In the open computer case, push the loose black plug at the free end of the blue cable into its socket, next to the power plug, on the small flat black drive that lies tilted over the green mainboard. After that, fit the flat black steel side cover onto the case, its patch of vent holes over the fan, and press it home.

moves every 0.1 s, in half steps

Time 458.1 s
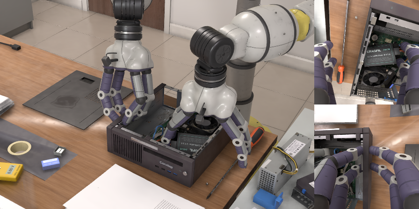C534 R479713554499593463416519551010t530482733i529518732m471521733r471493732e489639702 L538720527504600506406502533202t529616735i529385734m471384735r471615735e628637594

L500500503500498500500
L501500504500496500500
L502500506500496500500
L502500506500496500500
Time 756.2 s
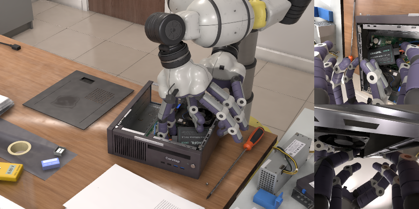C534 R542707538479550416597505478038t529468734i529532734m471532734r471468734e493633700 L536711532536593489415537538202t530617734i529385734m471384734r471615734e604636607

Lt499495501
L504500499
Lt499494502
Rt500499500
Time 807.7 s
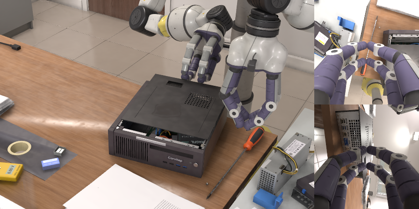C534 R534704605465520409493402481000t529490735i529512735m471509735r471487734e490726767 L563687518494598483406500535000t529512734i529490734m471487734r471510734e668637586

R491500479t500514494i500479491m500480491r500518492
R489500478t500524487i500464481m500466481r500533483
R488500473t500530483i500456474m500458475r500541477 Lm500504499
R489502475
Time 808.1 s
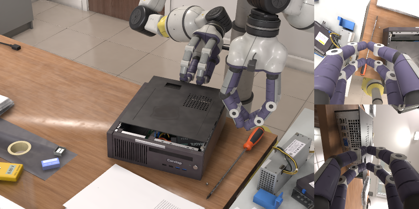C534 R532704601465521409493402480000t529492734i529511734m471507734r471489733e490725764 L563687518494598483406500535000t529512734i529490734m471487734r471510734e668637586

R489500475i500457475
R489500475
R491502476
R493502485
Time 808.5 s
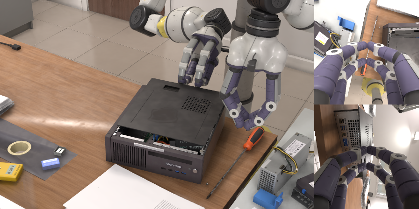C534 R531704598465521409493402480000t529492734i529511734m471507734r471489733e491724762 L563687518494598483406500535000t529512734i529490734m471488734r471510734e668637586

hold
Lm500503499
hold
hold
hold
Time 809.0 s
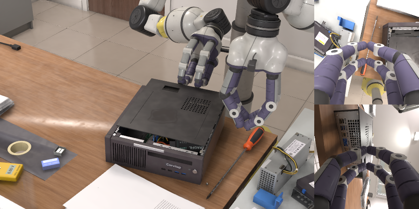C534 R530704597465521409493402480000t529492734i529511734m471507734r471489733e490724762 L563687518494598483406500535000t529512734i529490734m471487734r471510734e668637586

R501504504500496500500e485496507
R504506515500494500500e480498514
R504510515e486502517
R504514507
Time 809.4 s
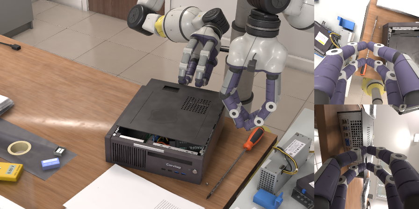C534 R531705599467521408493402480000t529492734i529511734m471507734r471489733e488724764 L563687518494598483406500535000t529512734i529490734m471487734r471510734e668637586

R499516498
R498516494t500526485i500460477m500463478r500536480
R496510493t500520489i500468483m500470483r500528485
R497502490t500514492i500476488m500478488r500520490
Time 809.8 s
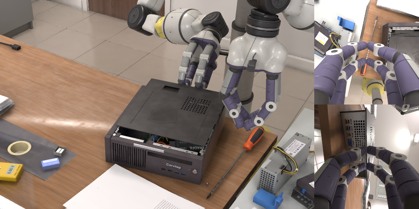C534 R531708598467520408494402481000t529492734i529511734m471508734r471489733e488724765 L563687518494598483406500535000t529512734i529490734m471487734r471510734e668637586

R497498490t500508495i500485493m500487493r500512494
R498496491t500505497i500491496m500493496r500506497
R495496488t500504498i500494497m500498499r500501500
R494498487t500505499i500494498m500498500
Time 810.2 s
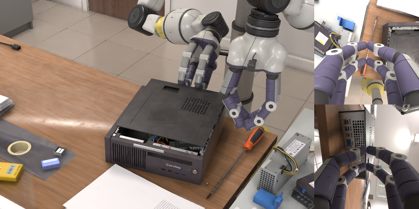C534 R530707597467521408493402480000t529490734i529511734m471505732r471490731e489724764 L563687518494598483406500535000t529512734i529490734m471487734r471510734e668637586

R493498485
R493498485
R493498485i500492497m500498500r500502500
R491498486
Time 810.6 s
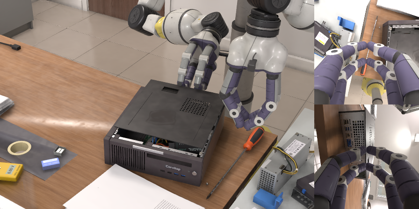C534 R530707595467521408493402480000t529490735i529511735m471504732r471490732e489723763 L563687518494598483406500535000t529512734i529490734m471487734r471510734e668637586

Rt500506498m500497499r500503500
hold
hold
Rm500497499
Lm500502498
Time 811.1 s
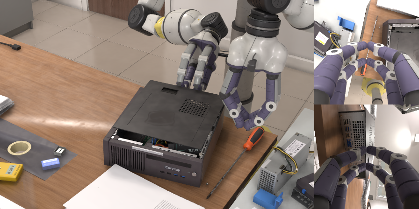C534 R529707595467521408493402480000t529490735i529511735m471505733r471490732e489723762 L563687518494598483406500535000t529512734i529490734m471487734r471510734e668637586

Lr500498498
R500502500491502502500t500503499i500495498m500501500r500500501e498504507
R501506504484504506500t500497499i500501499m500507501r500497501 Lm500503499r500498499
R502512506478504508500t500490500i500509500m500512501r500492501
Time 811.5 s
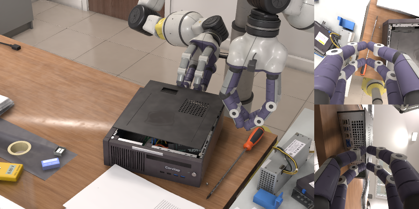C534 R529707595466517408494401484000t529490735i529512735m471509734r471488734e490724764 L563687518494598483406500535000t529512734i529490734m471487733r471510733e668637586

R504510507476504509500t500494500i500505500m500507500r500496501
R504508507485502507500t500492500i500508500m500509500r500492501
Rm500505500
R500502500498500501500i500504500
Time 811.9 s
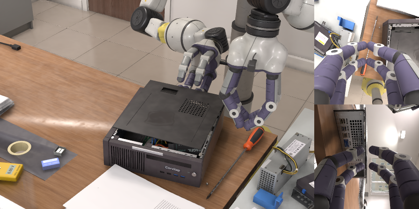C534 R530708596463504407499400497015t529479734i529520734m471520734r471480735e492727767 L563687517494598483406500535000t529512734i529490734m471487734r471510734e668637586

R500502497 Lr500497499
R497502490496500501500
R493502482494500502500
R492502478
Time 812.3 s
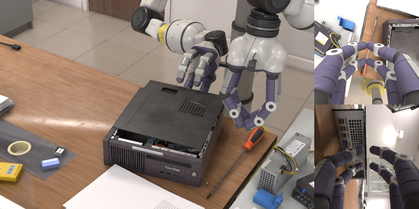C534 R529709594463500407500400499018t529478734i529522734m471521734r471478735e492727766 L563687518494598483406500535000t529512734i529490734m471487734r471510734e668637586

R493500480
R494498484
R497500490
hold
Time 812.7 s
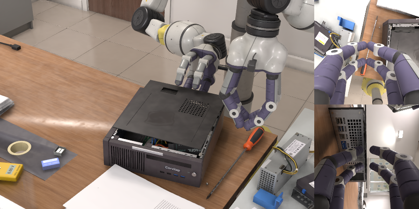C534 R528709590463500407500400500018t529478734i529522734m471521734r471478735e493726764 L563687518494598483406500535000t529512734i529490734m471487734r471510734e668637586

hold
R500500500
hold
Rt500504500i500495500m500495500r500505500
hold
Rt500504500i500495500m500495500r500505500
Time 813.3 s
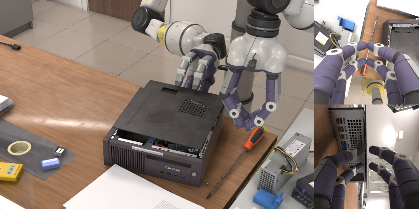C534 R528709590463500407500400500011t529481734i529518734m471518735r471482735e493726764 L563687518494598483406500535000t529512734i529490734m471487734r471510734e668637586

Rt500504500i500495500m500495500r500506500
Rt500504500i500495500m500495500r500505500 Lm500503499
Rt500504500i500495500m500495500r500506500
Rt500504500i500495500m500495500r500501499
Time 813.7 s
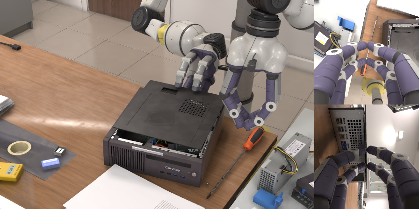C534 R528709590463500407500400500001t529486734i529513735m471513735r471487735e493726764 L563687518494598483406500535000t529512734i529490734m471487734r471510734e668637586

Rt500504500i500499500m500499500
Rt500504498i500492496m500492496r500510496
Rt500515492i500477488m500476488r500526488
Rt500525486i500462479m500462479r500539479
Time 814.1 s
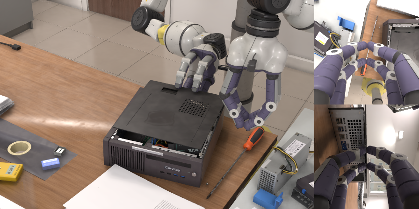C534 R528709590463500407500400500000t529489734i529511734m471511734r471489734e493726764 L563687517494598483406500535000t529512734i529490734m471487734r471510734e668637586

Rt500527485i500459476m500459476r500543476
R500500500498500501500
R500498500496500501500r500541477
R501496502493498504500m500459476 Lr500497499
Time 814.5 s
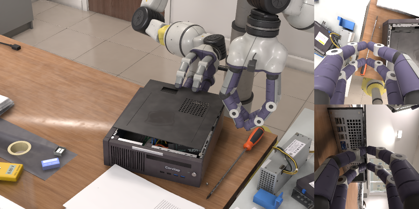C534 R528708590463498407501400502000t529489733i529510733m471510734r471490734e493726764 L563687518494598483406500535000t529512734i529490734m471487734r471510734e668637586

R501496502490500503500e493498504
R500494500488500505500
R499494498488498505500
R497496500490494503500
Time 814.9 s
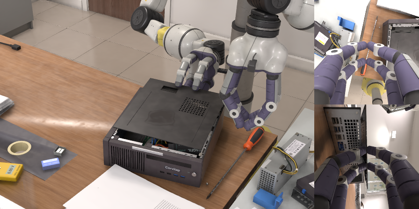C534 R528707590464490407504400509000t529489733i529510734m471510734r471490734e492726765 L563687517494598483406500535000t529512734i529490734m471487734r471510734e668637586

R496498498493494504500
R493498495496494501500
R494498492498494501500
R494498492500494500500
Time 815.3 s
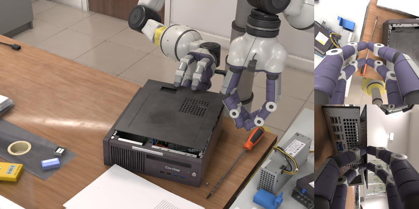C534 R527707589467488406504401511000t529490733i529510734m471510734r471490734e489725766 L563687517494598483406500535000t529512734i529490734m471487734r471510734e668637586

R496498493
R499496493498498501500
R499498496497498503500
R499498498
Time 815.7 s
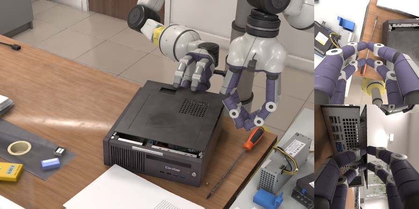C534 R526707587468488406504401511000t529490733i529510734m471510734r471490734e488724765 L563687517494598483406500535000t529512734i529490734m471487734r471510734e668637586

hold
hold
R500500500504498499500
R500500500509498498500
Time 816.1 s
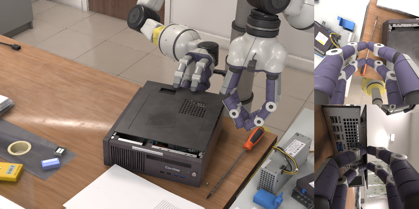C534 R526708587469491406503400509000t529490733i529510734m471510734r471490734e488724765 L563687517494598483406500535000t529512734i529490734m471487734r471510734e668637586

R500500500510500497500
R503504500512500495500t500520490i500469483m500468483r500531484
R503502500510500497500t500507497i500489495m500488495r500511495
R500500500506500498500t500499500i500501500m500501500r500499500
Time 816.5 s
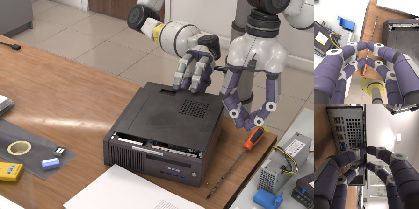C534 R526708587468499405501400501000t529488734i529510734m471511734r471488734e488724764 L563687518494598483406500535000t529512734i529490734m471487734r471510734e668637586

R500500500t500497500i500503500m500503500r500497500
Rt500496500i500505500m500505500r500496500
R500500500500498500500t500493500i500508500m500508500r500493500
hold
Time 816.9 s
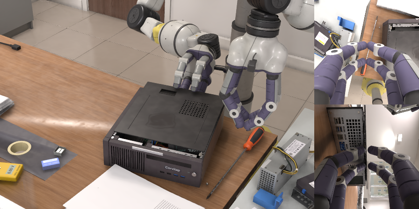C534 R526708587469499405500400500010t529482734i529517734m471518734r471483734e488724764 L563687518494598483406500535000t529512734i529490734m471487734r471510734e668637586

Rt500497501i500504501
R501500502m500501500
R503500510
R505500522503500500500
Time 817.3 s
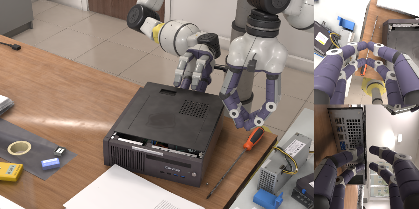C534 R527708589469500405500400500014t529480735i529520735m471520734r471480734e488724765 L563687518494598483406500535000t529512734i529490734m471487734r471510734e668637586

R509498529506500498500
R509496529510502497500t500505500i500495500m500495500r500504500e492502506
R506490523516502494500
R504484515520500493500t500505500i500494500m500495500r500504500
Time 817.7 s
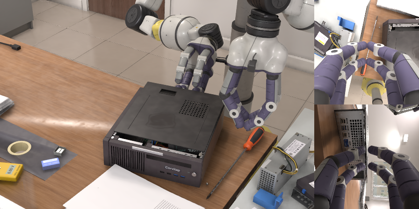C534 R528707595469510406497400491006t529485735i529516735m471516734r471483734e486724767 L563687517494598483406500535000t529512734i529490734m471487734r471510734e668637586

R502480506520500493500t500505500i500494500m500495500r500504500
R500482500518502493500t500505500i500494500m500495500r500504500
R498488494510502497500t500504500m500495500r500504500
R499494493t500503500r500504500
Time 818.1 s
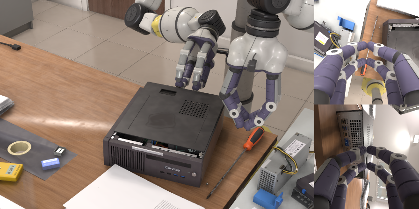C534 R528705595469521407494402480000t529489735i529512736m471511735r471487735e485722762 L563687518494598483406500535000t529512734i529490734m471487734r471510734e668637586

Rt500503499i500496498m500498499r500502499
R499498498500500500500t500505498i500493497m500495498r500504498
Rr500504498
R500500500
hold
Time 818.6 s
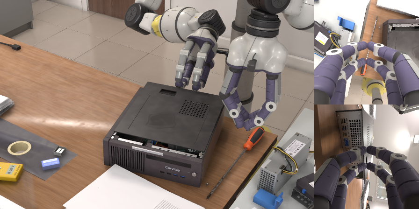C534 R528705595469521407494402480000t529490735i529511735m471510734r471488734e485721762 L563687518494598483406500535000t529512734i529490734m471487734r471510734e668637586

R498500491
R496500485t500503499 Lm500504499
R494500484i500494498
R493500485
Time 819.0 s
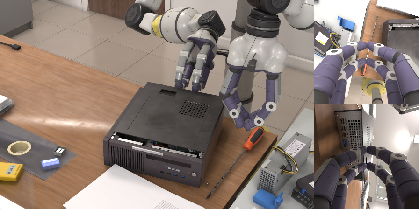C534 R528705592469521407494402480000t529490735i529511735m471510734r471488734e486721760 L563687518494598483406500535000t529512734i529490734m471488734r471510734e668637586

R492500484t500513493i500479490m500482491r500518492e494490490 Lm500503499
R493500482t500524487i500464481m500467482r500533483
R496500485t500530483i500456474m500459476r500541476
R497500490t500530484m500459476
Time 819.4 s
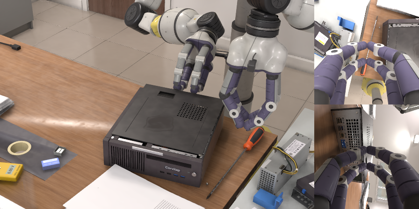C534 R526705589469521407494402480000t529491734i529510734m471509733r471490733e485719758 L563687518494598483406500535000t529512734i529490734m471488734r471510734e668637586

R496500493r500540477
hold
hold
Rt500524487i500464480m500467481r500533482
Rt500518490i500472485m500475486r500525487
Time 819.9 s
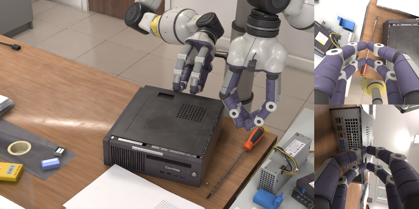C534 R526705588469521407494402480000t529491734i529510735m471509733r471490733e485719758 L563687518494598483406500535000t529512734i529490734m471488734r471510734e668637586

R500500500500498500500t500512493i500480490m500483491r500517491
R500500497500496500500t500506496i500489494m500491495r500508495
R498500494t500500499i500498498m500500499r500500499
R496500493t500500499i500499499m500501500r500499500
